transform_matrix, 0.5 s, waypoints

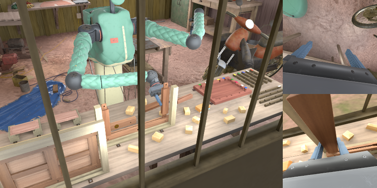R 885 -46 167, 87 -7 -48, -9 -100 0, 43. L 246 768 282, 0 0 -100, 0 100 0, 110. Base. Camera 1906 -812 1038, -73 43 -54, 51 86 0
right matrix: 0.483 -0.085 0.872 0.885 -0.043 -0.996 -0.074 -0.046 0.875 -0.002 -0.484 0.167; gripper: 0.043
left matrix: -1.000 0.000 -0.001 0.246 0.000 1.000 -0.002 0.768 0.001 -0.002 -1.000 0.282; gripper: 0.110
base: 0.000 0.000 0.000

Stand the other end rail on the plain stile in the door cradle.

right matrix: 0.495 -0.085 0.865 0.888 -0.045 -0.996 -0.072 -0.046 0.868 -0.003 -0.497 0.148; gripper: 0.033
left matrix: -1.000 0.000 -0.002 0.247 0.000 1.000 -0.001 0.768 0.002 -0.001 -1.000 0.282
